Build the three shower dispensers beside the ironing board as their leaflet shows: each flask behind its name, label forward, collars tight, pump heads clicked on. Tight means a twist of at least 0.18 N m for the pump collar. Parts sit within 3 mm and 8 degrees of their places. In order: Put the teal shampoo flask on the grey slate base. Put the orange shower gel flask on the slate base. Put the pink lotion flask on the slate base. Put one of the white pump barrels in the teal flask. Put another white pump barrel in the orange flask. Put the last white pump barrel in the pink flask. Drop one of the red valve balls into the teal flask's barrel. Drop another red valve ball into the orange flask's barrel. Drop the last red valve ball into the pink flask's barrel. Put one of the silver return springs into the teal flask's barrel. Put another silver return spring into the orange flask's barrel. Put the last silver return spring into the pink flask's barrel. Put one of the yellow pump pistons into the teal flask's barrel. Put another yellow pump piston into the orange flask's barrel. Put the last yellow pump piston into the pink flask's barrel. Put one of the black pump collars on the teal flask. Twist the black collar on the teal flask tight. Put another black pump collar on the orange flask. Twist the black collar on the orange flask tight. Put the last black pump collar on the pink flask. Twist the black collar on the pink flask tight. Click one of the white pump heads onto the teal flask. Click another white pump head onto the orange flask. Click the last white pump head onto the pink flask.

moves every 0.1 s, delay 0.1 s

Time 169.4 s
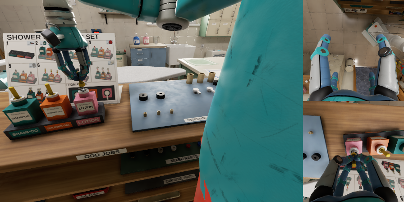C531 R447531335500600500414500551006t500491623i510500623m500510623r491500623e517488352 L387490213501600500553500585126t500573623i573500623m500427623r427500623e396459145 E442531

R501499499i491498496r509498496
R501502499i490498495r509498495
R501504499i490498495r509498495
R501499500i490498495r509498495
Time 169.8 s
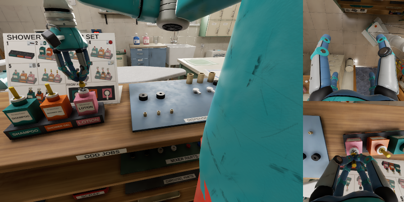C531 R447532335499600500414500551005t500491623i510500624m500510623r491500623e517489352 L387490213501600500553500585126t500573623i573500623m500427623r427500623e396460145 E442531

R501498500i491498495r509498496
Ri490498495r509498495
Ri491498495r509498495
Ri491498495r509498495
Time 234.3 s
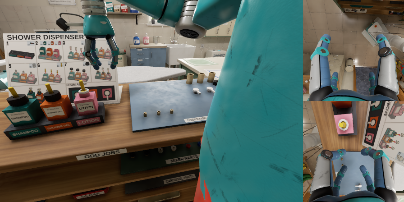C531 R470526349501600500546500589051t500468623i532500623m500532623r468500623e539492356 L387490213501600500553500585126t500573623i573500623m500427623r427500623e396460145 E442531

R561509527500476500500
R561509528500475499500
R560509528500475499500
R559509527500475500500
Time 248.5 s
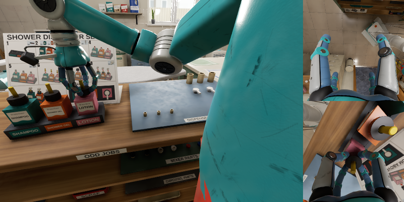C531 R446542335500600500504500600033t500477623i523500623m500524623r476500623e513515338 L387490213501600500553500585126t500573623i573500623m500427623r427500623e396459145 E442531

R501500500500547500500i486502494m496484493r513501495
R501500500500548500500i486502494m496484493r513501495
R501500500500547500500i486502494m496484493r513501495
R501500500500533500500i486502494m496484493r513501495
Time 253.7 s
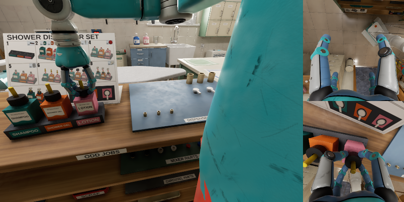C531 R446542335499600500590501456035t500475623i524500623m500524623r475500623e517485353 L387490213501600500553500585126t500573623i573500623m500427623r427500623e396460145 E442531

R500501500500548500500i488500495m500488495r513500495
R501500500500548500500i487500495m500487495r514500495
R501500500500548500500t500510496i486500494m500486494r515500494
R501501500500548500500
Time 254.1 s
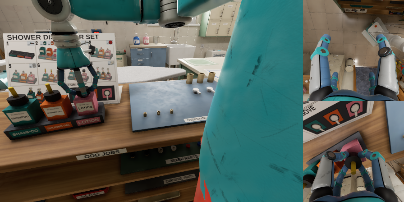C531 R446543335500600500531500405034t500476622i523500622m500523623r476500623e517488352 L387490213501600500553500585126t500573623i573500623m500427623r427500623e396460145 E442531

R501500500500548500500
R501500500500548500500
R501500500500548500500
R501500500500548500500
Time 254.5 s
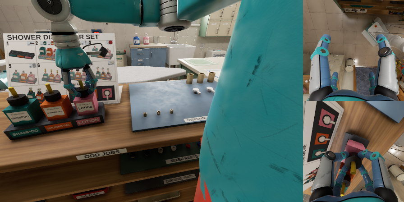C531 R446543335500600500461500408034t500476622i523500622m500523622r476500623e517490352 L387490213501600500553500585126t500573623i573500623m500427623r427500623e396460145 E442531

R501500500500548500500
R501501500500548500500
R501500501500548500500
R501500501501548500500
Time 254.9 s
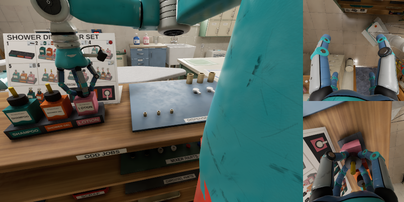C531 R446543335500600500414500449034t500476622i523500622m500523622r476500623e517493351 L387490213501600500553500585126t500573623i573500623m500427623r427500623e396460145 E442531

R501500500501548500500
R501501500500548500500
R501500500500548500500
R501500500500548500500
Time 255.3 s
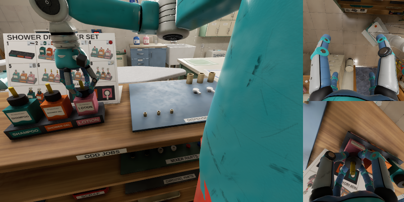C531 R446543335501600501402501518034t500476622i523500622m500523622r476500623e516496349 L387490213501600500553500585126t500573623i573500623m500427623r427500623e396460145 E442531

R501500500500548500500i487501495m500486495r515501494
R502500500500548500500
R502501500500547500500
R501500499501547500500
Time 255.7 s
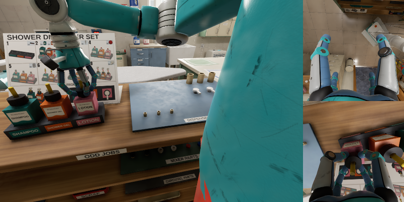C531 R446543335501600500437501578034t500476622i523500622m500523623r476500623e516500348 L387490213501600500553500585126t500573623i573500623m500427623r427500623e396460145 E442531

R501500499501548500500
R501500499500548500500
R501500500500548500500
R502501499500548500500
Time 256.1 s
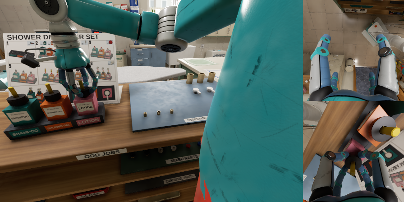C531 R446543335501600499512501599034t500476622i523500622m500523623r476500623e515504346 L387490213501600500553500585126t500573623i573500623m500427623r427500623e396460145 E442531

R501500499500548500500
R501500499500548500500
R501500499500546500500
R501500499501529500500
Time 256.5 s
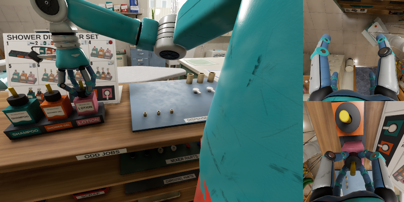C531 R446543335500600499574501567034t500476622i523500622m500523623r476500623e515509343 L387490213501600500553500585126t500573623i573500623m500427623r427500623e396460145 E442531

R501500499500511500500
R501500499500502500500
Rt500511496i487501495m501486494r515501494
Rt500509497i490501497m501489496r512501496
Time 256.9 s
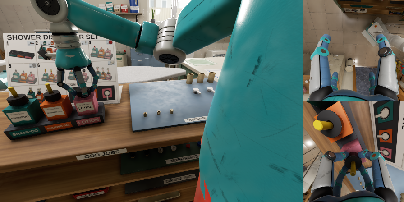C531 R446543335500600499580500559034t500476622i523500622m500523623r476500623e515509343 L387490213501600500553500585126t500573623i573500623m500427623r427500623e396460145 E442531

R501500499500498500500t500503499i496500499m500496499r505500499e501497502
R501500499500494500500t500499500i501500500m500501500r499500500e503492506
R501500499500477500500t500498500i502500500m500502500r498500500e503482511
R501500499500459500500t500497500i503500500m500503500r497500500e503477513
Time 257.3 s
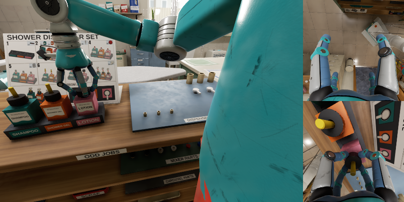C531 R446543335500600499571500571037t500474623i525500623m500525623r474500623e516505345 L387490213501600500553500585126t500573623i573500623m500427623r427500623e396460145 E442531

R500498500500451500500t500497500m500503500r497500500
R500498500500450500500
R501498499500450500500i502500500m500502500r498500500
R501498499500450500500t500499500i502500500m500502500
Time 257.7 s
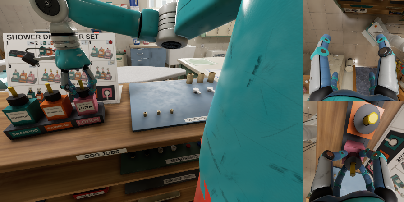C531 R446543335501600500496500600043t500472623i528500623m500528623r471500623e516499348 L387490213501600500553500585126t500573623i573500623m500427623r427500623e396459145 E442531

R500498500500449500500i502500500
R500498500500450500500r499500500
R501498499500450500500m500501500
R501498499500450500500t500499500i501500500
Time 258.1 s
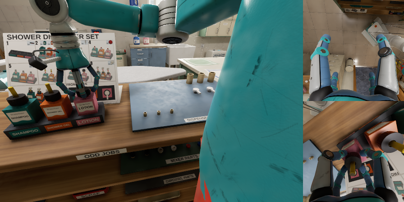C531 R446543335501600501435500576045t500471623i529500623m500529623r471500623e516496349 L387490213501600500553500585126t500573623i573500623m500427623r427500623e396459145 E442531

R501498499500450499500
R501498500500449499500
R501498500500450500500e501491503
R501498500500450500500
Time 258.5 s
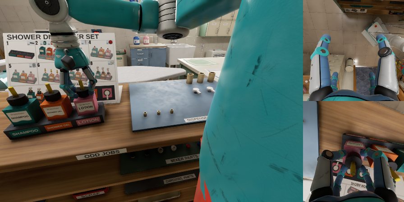C531 R446543335501600501401501512046t500470623i530500623m500530623r470500623e516493350 L387490213501600500553500585126t500573623i573500623m500427623r427500623e396459145 E442531

R500498499500450500500
R501499499500452500500
R501498500500468500500
R501498500
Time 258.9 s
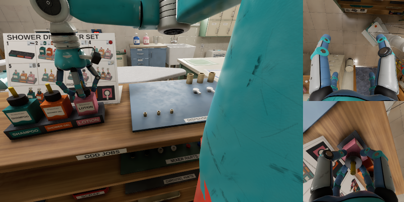C531 R446543335500600501414500449046t500470623i530500623m500530623r470500623e517491351 L387490213501600500553500585126t500573623i573500623m500427623r427500623e396460145 E442531

hold
hold
R500499499500501500500t500504500i496500500m500495500r505500500
R501499499500503500500
R501499500500505500500t500504500i496500500m500495500r505500500
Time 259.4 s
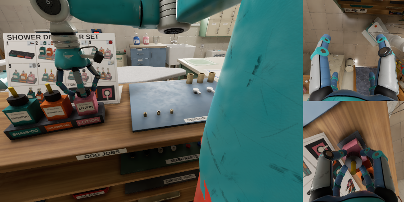C531 R446543335500600501414500449042t500472623i528500623m500528623r472500623e516491351 L387490213501600500553500585126t500573623i573500623m500427623r427500623e396460145 E442531

R501499500500506500500t500504500i496500500m500495500r505500500
R501499500500514500500t500504500i496500500m500495500r505500500
R501499499500530500500t500499500i499500500m500499500r501500500
R501500499500542500500t500503498i494500497m500493497r507500497
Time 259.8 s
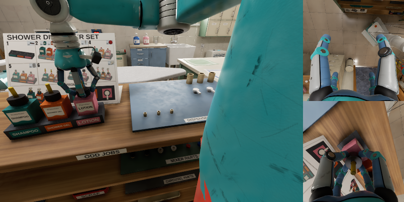C531 R446543335500600501406501466036t500475623i525500623m500525624r476500624e516492351 L387490213501600500553500585126t500573623i573500623m500427623r427500623e396460145 E442531

R501500499500547501500t500508496i488500495m500487494r513500494
R501500500500548500500t500507497i490500496m500490495r511500495
R501499499500547500500t500506498i491500497m500490496r510500496
R501500499500547500500r510500496
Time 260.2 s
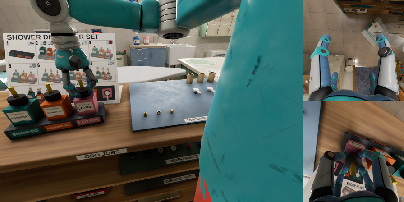C531 R446544335501600501409501542034t500476622i524500622m500523622r477500623e516495350 L387490213501600500553500585126t500573623i573500623m500427623r427500623e396460145 E442531

R501500500500548501500i490500497
R501501500500548500500t500507498m500489496r512500496
R501501499500547500500t500508498i488500496m500488496r513500495
R500500499500547500500t500509497i487500495m500486495r515500494
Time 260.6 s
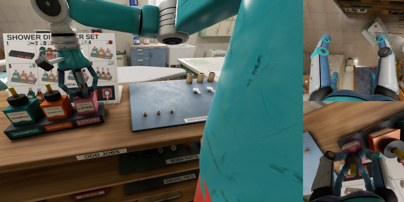C531 R446544335501600500451501587034t500476622i524500622m500523622r477500623e516499348 L387490213501600500553500585126t500573623i573500623m500427623r427500623e396460145 E442531

R500500499500547500500
R501501500500548500500m500486494
R501500500500548500500
R501500500500545500500
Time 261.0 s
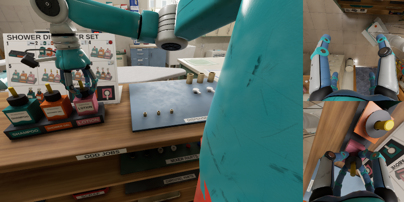C531 R446544335501600499527501596034t500476622i524500622m500523623r477500623e516503347 L387490213501600500553500585126t500573623i573500623m500427623r427500623e396460145 E442531

R501500500500539500500
R500500500501534500500
R500500500501529500500
R500500500500521500500
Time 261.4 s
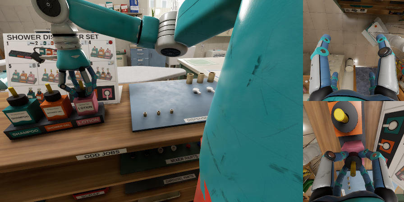C531 R446544335501600499567500574034t500476623i524500622m500523622r477500623e516506345 L387490213501600500553500585126t500573623i573500623m500427623r427500623e396460145 E442531

R500500500500511500500
hold
hold
Rm500487495r513499494
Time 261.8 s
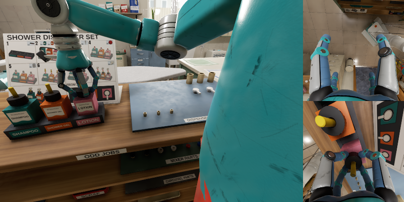C531 R446544335501600499576500565034t500475623i525500622m500523622r477500623e516507345 L387490213501600500553500585126t500573623i573500623m500427623r427500623e396460145 E442531

hold
R500499500500500500500t500508497i488499496m500490496r511499496
Rt500503499i495500499m500496499r504500499
Rt500499500i501500500m500501500r499500500
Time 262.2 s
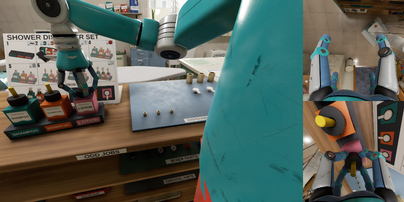C531 R446544335501600499576500565034t500475623i525500623m500523622r477500622e516507345 L387490213501600500553500585126t500573623i573500623m500427623r427500623e396460145 E442531

Rt500498500i502500500m500502500r498500500
Rt500497500i503500500m500503500r497500500
Rt500496500i504500500m500504500r496500500
Rt500496500i504500500m500506500r493500500
